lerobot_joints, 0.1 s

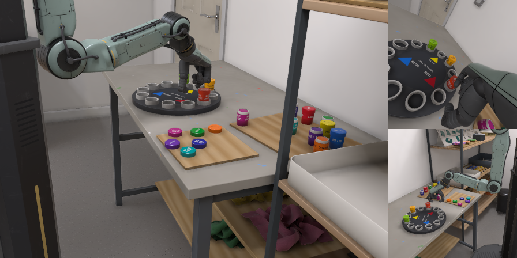R joints 22 -4 110 11 -70 -18, 528 -119 885, 1 0 -100, 100 -8 1, 31, tips 22 21 131, 21 91 132, 8 52 89, -13 48 80. Torso joints 753. Base. Camera -564 -766 1273, 80 46 -39, 51 -86 3
{"j1.pos": 21.8, "j2.pos": -4.2, "j3.pos": 109.8, "j4.pos": 11.1, "j5.pos": -69.7, "j6.pos": -17.9, "grip.pos": 27, "thumb_x.pos": 21.6, "thumb_y.pos": 21.3, "thumb_z.pos": 130.9, "index_x.pos": 21.4, "index_y.pos": 91.1, "index_z.pos": 132.0, "middle_x.pos": 7.8, "middle_y.pos": 52.4, "middle_z.pos": 89.3, "ring_x.pos": -13.3, "ring_y.pos": 48.5, "ring_z.pos": 79.6, "t1.pos": 752.7, "forward.pos": 0.0, "left.pos": 0.0, "turn_left.pos": 0.0}

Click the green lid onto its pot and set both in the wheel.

{"j1.pos": 30.3, "j2.pos": -7.6, "j3.pos": 111.6, "j4.pos": 16.7, "j5.pos": -70.6, "j6.pos": -27.1, "grip.pos": 27, "thumb_x.pos": 21.5, "thumb_y.pos": 21.4, "thumb_z.pos": 130.9, "index_x.pos": 21.2, "index_y.pos": 91.0, "index_z.pos": 132.0, "middle_x.pos": 7.9, "middle_y.pos": 52.4, "middle_z.pos": 89.4, "ring_x.pos": -13.3, "ring_y.pos": 48.5, "ring_z.pos": 79.7, "t1.pos": 752.7, "forward.pos": 0.0, "left.pos": 0.0, "turn_left.pos": 0.0}
